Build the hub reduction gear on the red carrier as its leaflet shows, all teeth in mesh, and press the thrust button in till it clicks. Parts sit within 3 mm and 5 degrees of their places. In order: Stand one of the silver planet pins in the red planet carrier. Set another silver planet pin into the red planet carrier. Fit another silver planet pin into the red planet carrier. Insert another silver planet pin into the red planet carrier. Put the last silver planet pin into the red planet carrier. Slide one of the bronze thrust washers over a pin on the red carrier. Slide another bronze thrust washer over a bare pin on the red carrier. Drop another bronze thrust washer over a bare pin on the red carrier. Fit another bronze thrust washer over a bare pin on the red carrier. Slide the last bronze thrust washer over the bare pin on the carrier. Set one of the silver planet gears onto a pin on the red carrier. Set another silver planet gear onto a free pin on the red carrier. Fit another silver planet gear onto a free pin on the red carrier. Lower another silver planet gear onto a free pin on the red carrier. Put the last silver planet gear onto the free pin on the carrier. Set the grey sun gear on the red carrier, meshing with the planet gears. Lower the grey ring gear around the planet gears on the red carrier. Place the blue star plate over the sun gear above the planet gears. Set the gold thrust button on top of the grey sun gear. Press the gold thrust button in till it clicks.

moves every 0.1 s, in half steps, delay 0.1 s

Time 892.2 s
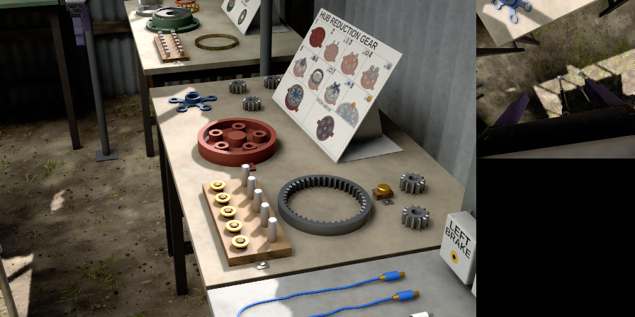C530 R395620620500600500509500400110e318583660

hold
R500494500
R500480500e500482500
R500464500e500464500
R500452500e500452500
R500452500e500454500
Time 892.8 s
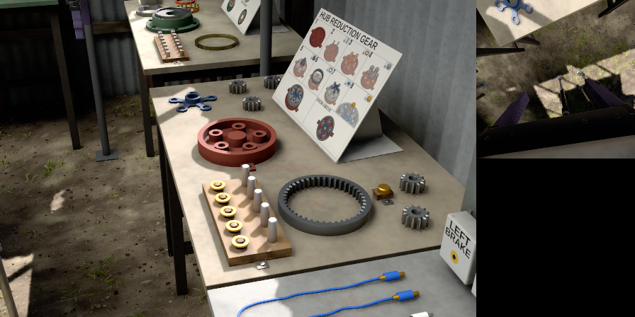C530 R395615620500600500509500400110e318579660

R500460500e500458500
R500476500e498470501
hold
hold
hold
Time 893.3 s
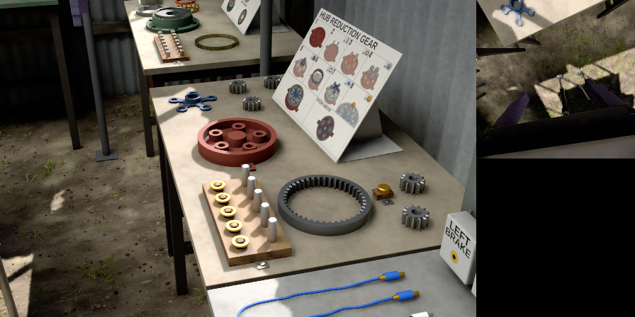C530 R395608620500600500509500400110e318571660

hold
hold
B501499501
B506495505
B512488511
B520482518
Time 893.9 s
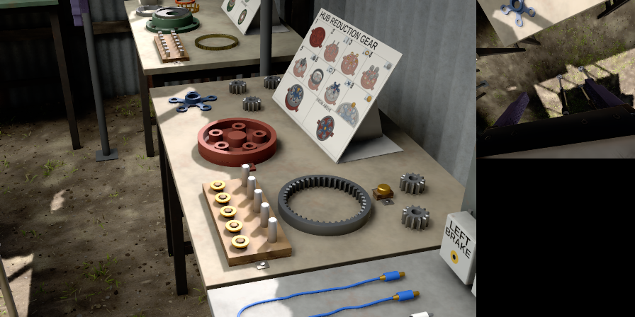C530 R397608621500600500511500401110e319571659

B526476524
B532471529
B537467534
B541463538
R502500499 B545460540
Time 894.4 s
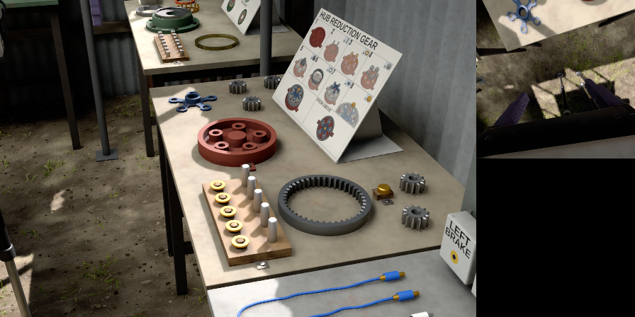C530 R409608620500600500521500402110e327571650

B547458542
B548458543
B548458544
B547459543
B545460541
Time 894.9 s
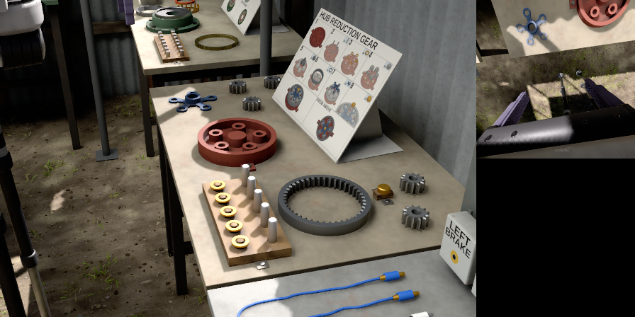C530 R427608623500600500536500407110e342571640

B542462538
B539466535
B534470531
B528475526
B521480520
